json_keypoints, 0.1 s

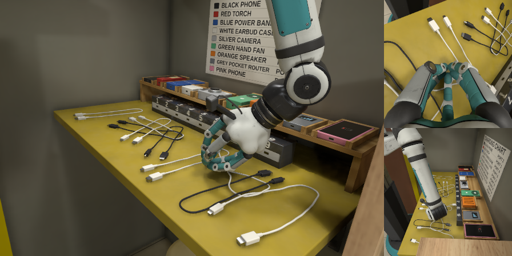R 410 -212 41, -24 60 -77, 97 14 -20, 9, tips 0 -12 147, 12 -4 147, 7 10 147, -7 10 147, -12 -4 147. Base. Camera 28 -582 300, 62 71 -34, 77 -64 5
{"arm": {"points": [439.1, -283.9, 132.7, 396.3, -214.4, 43.5, 424.1, -210.5, 37.9], "thumb": [0.0, -12.3, 146.9], "index": [11.9, -3.7, 147.3], "middle": [7.0, 9.9, 146.8], "ring": [-7.4, 10.1, 147.2], "little": [-11.9, -3.8, 147.0]}, "base": [0.0, 0.0, 0.000]}

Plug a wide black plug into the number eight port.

{"arm": {"points": [445.7, -282.7, 136.9, 402.1, -213.4, 47.9, 431.5, -209.2, 41.9], "thumb": [0.0, -13.2, 146.3], "index": [13.5, -4.3, 146.8], "middle": [8.5, 11.9, 146.4], "ring": [-8.4, 11.6, 146.7], "little": [-13.4, -4.3, 146.5]}}
